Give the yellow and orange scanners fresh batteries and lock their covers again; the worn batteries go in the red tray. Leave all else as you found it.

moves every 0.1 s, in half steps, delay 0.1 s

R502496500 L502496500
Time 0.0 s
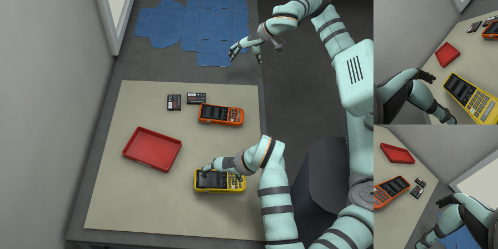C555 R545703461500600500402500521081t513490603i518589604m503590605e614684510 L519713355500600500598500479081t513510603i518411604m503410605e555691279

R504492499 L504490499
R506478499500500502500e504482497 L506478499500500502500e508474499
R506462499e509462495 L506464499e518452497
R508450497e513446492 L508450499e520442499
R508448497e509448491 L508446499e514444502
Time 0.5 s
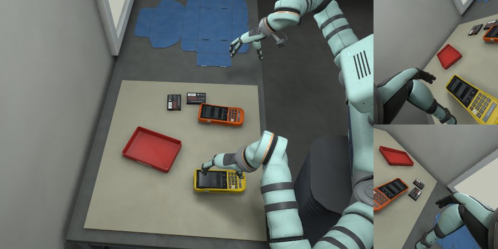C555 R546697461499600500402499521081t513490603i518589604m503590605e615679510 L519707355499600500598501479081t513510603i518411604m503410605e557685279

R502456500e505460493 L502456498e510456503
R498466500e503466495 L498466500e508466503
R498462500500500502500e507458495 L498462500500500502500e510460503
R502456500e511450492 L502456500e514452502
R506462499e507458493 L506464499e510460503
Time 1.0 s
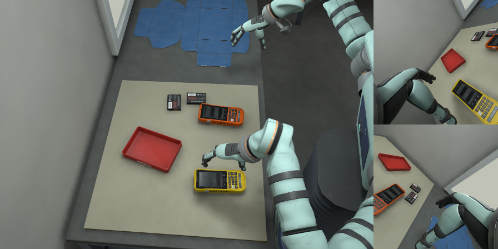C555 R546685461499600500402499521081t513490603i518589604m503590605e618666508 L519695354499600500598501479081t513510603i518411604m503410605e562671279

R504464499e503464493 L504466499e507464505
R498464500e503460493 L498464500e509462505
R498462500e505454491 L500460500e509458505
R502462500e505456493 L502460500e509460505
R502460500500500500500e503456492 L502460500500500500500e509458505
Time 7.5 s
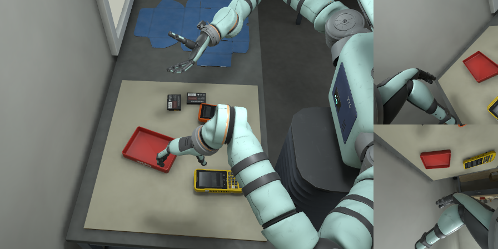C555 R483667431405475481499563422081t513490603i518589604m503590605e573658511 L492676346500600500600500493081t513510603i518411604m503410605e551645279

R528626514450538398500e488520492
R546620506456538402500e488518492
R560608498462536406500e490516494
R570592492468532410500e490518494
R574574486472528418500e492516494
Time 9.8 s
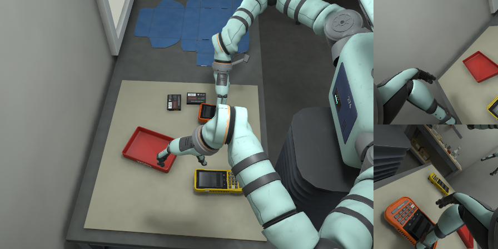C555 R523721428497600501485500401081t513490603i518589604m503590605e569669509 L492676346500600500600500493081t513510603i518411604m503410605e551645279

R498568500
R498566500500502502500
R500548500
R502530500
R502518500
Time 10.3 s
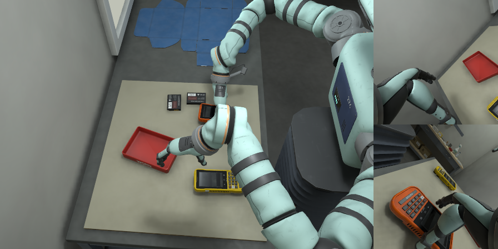C555 R522735428496600501485500401081t513490603i518589604m503590605e569677508 L492676346500600500600500493081t513510603i518411604m503410605e551645279

R502506500
R502500500
hold
Rt500505501i500495501m500494500
Rt500511501i500489501m500489500
Rt500511501i500487501m500488500
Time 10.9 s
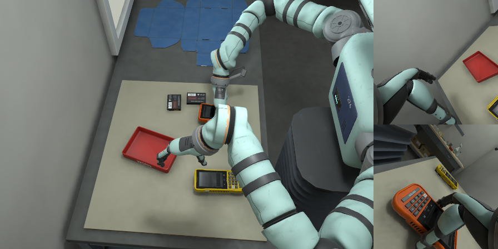C555 R522737428496600501485500401081t513493604i518585605m503586605e569679507 L492676346500600500600500493081t513510603i518411604m503410605e551645279

Ri500494500m500497500
Rt500514502i500494501m500499500
Rt501531500i499485501m500494500
Rt502541497i499476501m500489500
Ri499474500m500487499
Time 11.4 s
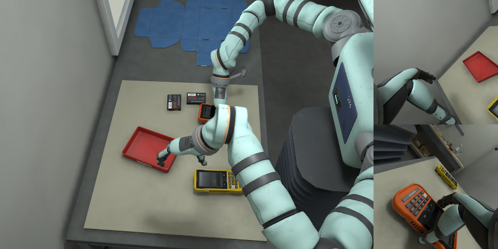C555 R522737428496600501485500401069t513500605i518581605m503582605e569679507 L492676346500600500600500493081t513510603i518411604m503410605e551645279

Rt502539494i499471499m500484499
hold
hold
R502476500 L504496508514500490500
R502452498 L506494514526500482500
R500426492494496508500 L506494514530502478500
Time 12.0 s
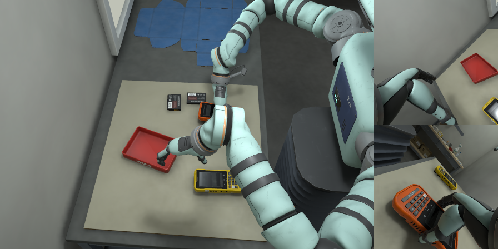C555 R522734428496600501485500401068t513500605i517580606m503581605e569678508 L493675348505600507600496492081t513510603i518411604m503410605e551646279

R500406486488492516500 L506494514530502478500
R500408480484488522500 L506494514532500478500
R498422476480488526500 L506496516532500478500
R496428476478488528500 L506496516530502478500
R496430476478488528500 L506496516530502478500
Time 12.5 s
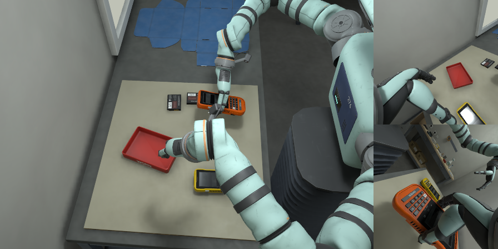C555 R520712423478596486495484401068t513500605i517580606m503581605e572671511 L494675353526590535597477487081t513510603i518411604m503410605e552649278

R496430476478486528500 L506496516530500478500
R496430476478486528500 L506498516530500478500
R496432476478488528500 L506498516532500478500
R496432476478488528500e498516496 L506498516532500478500
R496432476478486528500e494518494 L506498516530502480500
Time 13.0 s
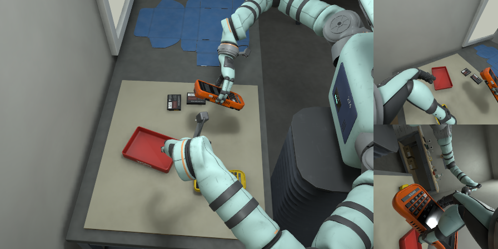C555 R518693415457582463514465407068t513500605i517580606m503581605e574672512 L496674358543569558590462478081t513510603i518411604m503410605e551654278

R496432476478486528500 L506498518530502480500
R496432476478488528500 L508498518530500478500
R494432476478488528500 L508498518530500478500
R494432474478488530500 L508498518530500478500
R494432474478488530500 L508498518532502478500
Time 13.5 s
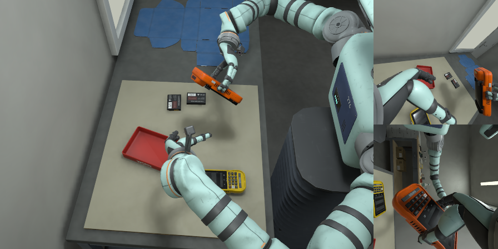C555 R515674408443558442536454419068t513500605i517580606m503581605e571679509 L497673364555539574581453464081t513510603i518411604m503410605e550662278

R496432474478488528500 L508500520532502478500e494558512
R494434476478488528500 L508498520530500478500e492570518
R494436476478488526500 L512498522530500478500e494574522
R496444480480488522500 L514498526530502478500e496578528
R500464488488494514500 L518496532530502478500e498580534
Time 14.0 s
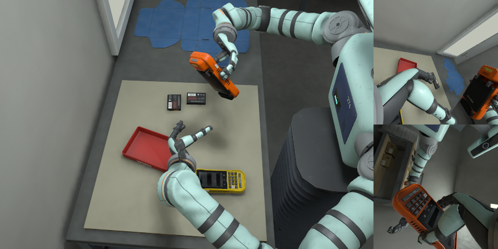C555 R513656401440529426557451434068t513500605i517580606m503581605e563689499 L500672370561504579570449449081t513510603i518411604m503410605e549678281

R502486496496498506500 L524494538530500478500e502580538
L538486554524500482500e504568538
L550480568518502488500
L548480562510500494500
Rt500539495i500472499m501486499 L538484546
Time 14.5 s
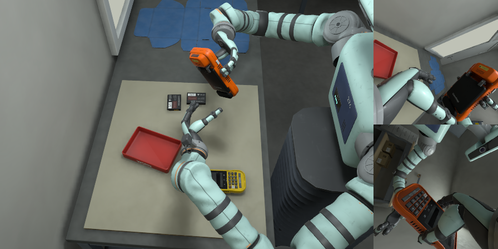C555 R513653400440524424561452437068t513500605i517580606m503581605e561691495 L508668384560476576561451437081t513510603i518411604m503410605e549696290

L524490524
hold
L502496500
hold
L506496504
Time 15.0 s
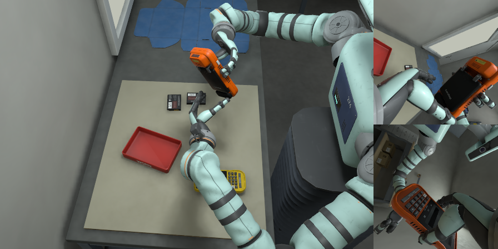C555 R513653399440524424561452437068t512500605i519580606m504581605e561691495 L512667388559476577561452437081t513510603i518411604m503410605e549697291

L518494518502502504500
L528490532504502506500
Rt502539495 L528490532
L522490526
L516492516
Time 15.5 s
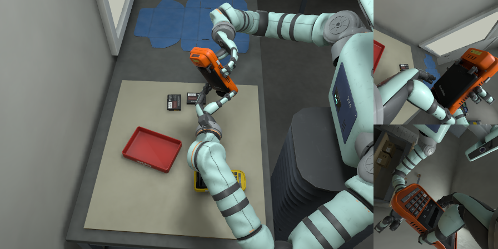C555 R513653400440524424561452437068t512500605i519580606m504581605e561691495 L517666394561476576562454436081t513510603i518411604m503410605e548698293

L512494510
hold
Rt503539495m499485499
Lt500498501i500502501m500503500
Lt500492501i500508501m500508500
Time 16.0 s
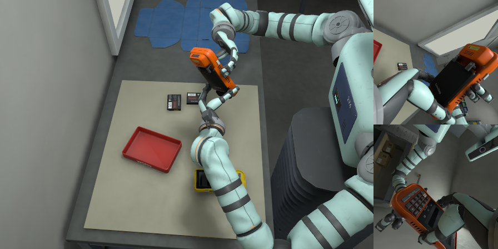C555 R513653400440524424561452437068t513500605i519580606m504581605e561691495 L518665396561476576562454436081t513510603i518411604m503411605e547697294

Lt500489501i500511501m500512500
Lt500487500i500512500m500512500
Lt500496501i500500501m500499500
Lt500482502i500508502m500502500
Lt501467500i499519502m500508500
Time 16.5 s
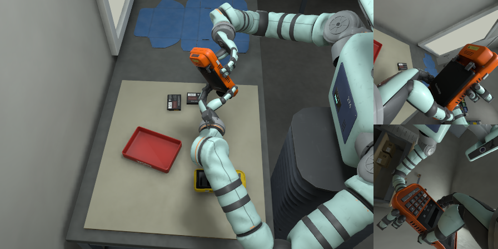C555 R513653400440524424561452437068t513500605i518580606m504581605e561691495 L518665396561476576562454436072t513503604i518419606m503419605e547697294

Lt502460497i499525500m500512500
Li499525500
Lt502461495i499527499m500513499
Li499526499
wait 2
Rt501520500i499486501m500493500
Rt500501500i500500501m500499500
Rt500499500i500501500m500501500
Rt500499500i500501500m500502500
Ri500502500m500503500
Rt499499501i500503500m500503500
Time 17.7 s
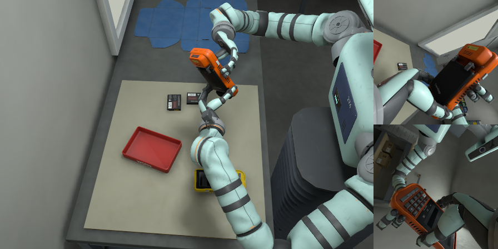C555 R513653400440524424561452437073t514496604i519582606m504582605e561691495 L518665396561476576562454436068t512500605i517420606m503420605e547697294

Rt499494499i500506499m500507500
Rt499493499i499505499
hold
Rt500498499
hold
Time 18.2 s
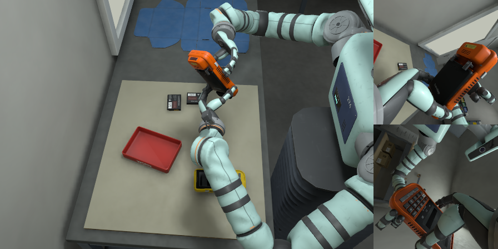C555 R513653400440524424561452437081t513490603i518588605m504589606e561691495 L518665396561476576562454436068t512500605i517420606m503419605e547697294

Ri500501500
hold
Lt504462495
hold
hold
hold
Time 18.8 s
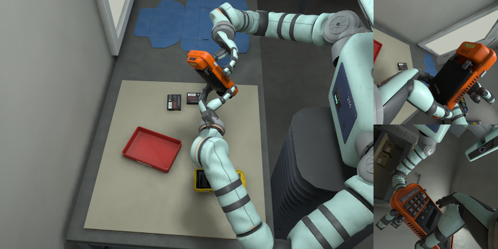C555 R513653400440524424561452437081t513489603i518589604m504589606e561691495 L518665396561476576562454436068t513500605i517420606m503419605e547697294

hold
R514494512
R532486534
R546480556 L494504490496500504500
R556476570e554492552 L478520472488500510500
R562472574 L474532468480500516500t501462495
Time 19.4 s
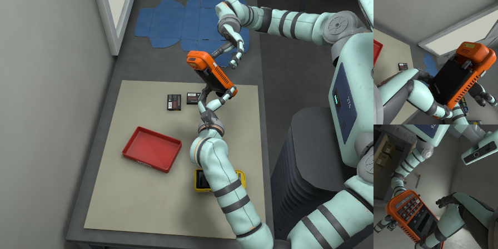C555 R518651407440524424561452437081t513489603i518589604m504590606e566691501 L518666395561477576562454437068t514500605i517419606m503419605e547697294

R562472572e558506538 L486536482474500522500
R548478556e540518518 L496536496472500524500
R524490526e514514504 L498536502472500524500
Re500508498 L498536502470500524500
L500536502470498524500
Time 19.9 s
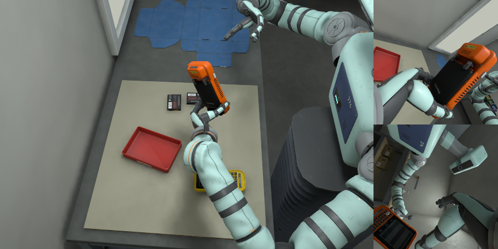C555 R531646423440524424561452437081t513489603i518589604m504590605e579692510 L513678391562507578571453448068t513500605i517419606m503419605e546691290

R502496498 L500534502470498524500
L502534502470500524500
R500512502504502492500 L504534504470500524500
R492540506508506480500 L502534504472500524500
R488558508512508470500 L500534504472500524500
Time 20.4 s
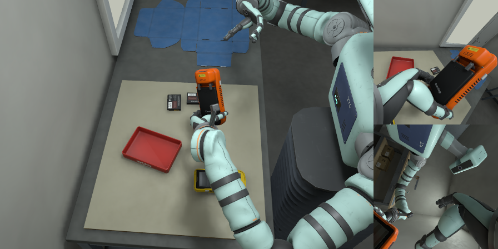C555 R530647423440527424559451436081t513489603i518589604m504590606e580692510 L513690392556543571582457461068t513500605i517419606m503419605e544684290

R486562508514508466500 L502536504470500524500t501462495i500527499
R486564508514508466500 L502536504470500524500
R486564508514508468500 L502536504472500524500
R486562508514508468500e512476514 L502536504472500524500
R486564508514510466500 L502536504472500524500
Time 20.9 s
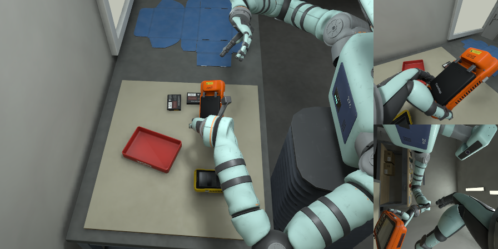C555 R526666425447553433538444426081t513489603i518589604m504590605e586689514 L512702393543572554590467473068t511500605i517420606m503419605e540679294

R484564508514510466500 L502536504472500522500
R484562508514508468500 L504536504470500522500
R484564508514508468500 L504538506470500524500
R484564508514508468500 L502538506472500524500
R486564506514508466500 L502538504472500524500e488510540
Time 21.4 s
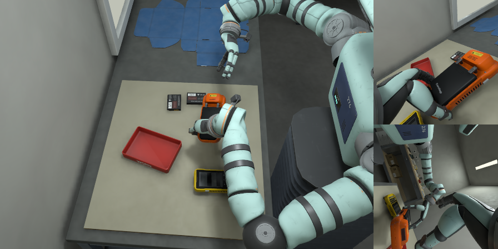C555 R522684428461573444516445418081t513489603i518589604m504590605e586684516 L511713394527591533596479480068t511500605i517420606m503419605e536677302

R486562506514508466500 L504540504472500522500
R484564504514508468500 L504548506472500522500t504462496
R482570500514508468500 L502560504474500522500
R482574484512508474500 L502562502482500516500
R484576460508506482500e460526468 L504554500492500508500
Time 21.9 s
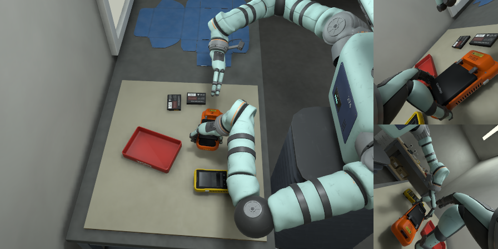C555 R517706430486590458491456411081t513489603i518589604m504590605e580684513 L511729395503600504599498483068t511500605i518420606m503419605e533681314

R488566448506502490500 L504540498
R494548450 L504524498
R498528466 L502512498
R500510486
hold
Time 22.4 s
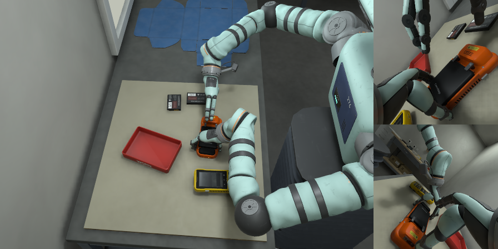C555 R514723420494592462485461409081t513489603i518589604m504590605e573691506 L510740395500600500599500483068t512501605i518420606m503420605e534687316

L502500498
hold
Rt500501501 Lt504461495i499525499m500513500
Rt514510503i500505498m500503499
Rt540533498i502515492m500513497
Rt549558483i504525483m500523493
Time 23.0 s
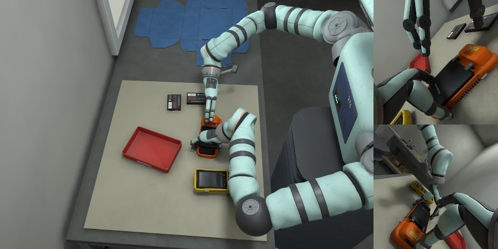C555 R514723420494592462485461409081t516491604i518590604m504590605e572691505 L511740395500600500599500483068t512500605i517420606m503420605e534687316

R502496498t531573466i504525481m500531485
Rt499567463i503516486m500522487
Rt484542475m500512491
Rt486518490i500502497m500507493
Rt491504500i497493507m500498502
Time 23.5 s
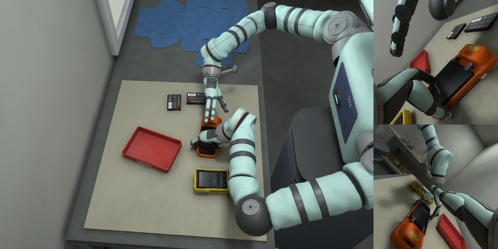C555 R514723419494592462485461409030t558579566i522617585m504624590e572691505 L511740395500600500599500483068t512500605i517420606m503419605e534687316

Rt494491507i492468521m499467517
Rt489478510i493441523m500425507
Rt481468506i496434512m501421475
Rt473463496i499456501m502448460 Lt505462495i500526499
Rt481474494
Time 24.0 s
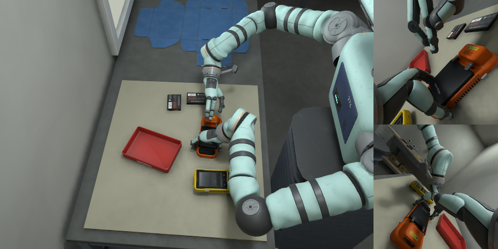C555 R514723420494592462485461409000t539565575i514563608m504554595e572691505 L511740395500600500599500483068t512500605i517420606m503419605e534687316

Rt488487496
Rt495495498i500499500m500499495
R502502498t497499498m500500496
R498520486500502500500t499499499i500498499
R496540474t499499499
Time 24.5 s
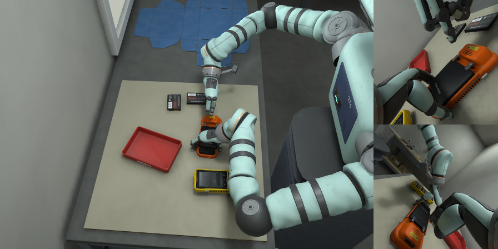C555 R514723419494592462485461409000t520538569i514542605m505536564e572691505 L511740395500600500599500483068t513500605i518420606m503420605e534687316

R498540476t498499499
R498530484
R500522492
R500516498
R494506500
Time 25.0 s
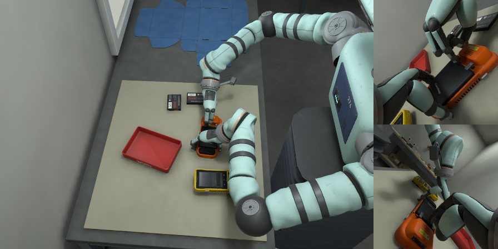C555 R513733415494592462484461409000t518537568i514540604m505536563e571698501 L510740395500600500599500483068t513500605i518420606m503420605e534687316

R486500500
R484498498
R484496496i499503501
R484496500
R486498502i500499500
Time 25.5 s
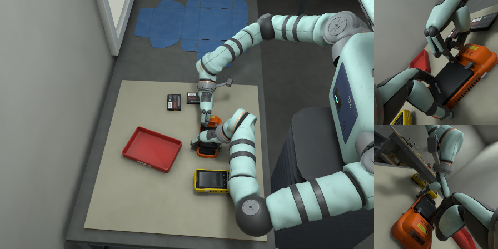C555 R509734415494592462484461409000t518537568i514541604m505536563e569699499 L511740395500600500599500483068t514500605i518420606m503420605e534687316

R488498504i500501501
R490496508i500501500
R494496508i500497499
R496498506
Ri500499500
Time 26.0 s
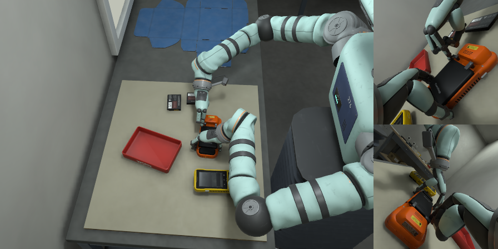C555 R506734416493592462484461409000t518537568i514541605m505536563e568699498 L511740395500600500599500483068t514500605i518420606m503420606e534687316

hold
R508496494i500498499
R518496488
R528498490i500498499
R534498492 Lt502462495
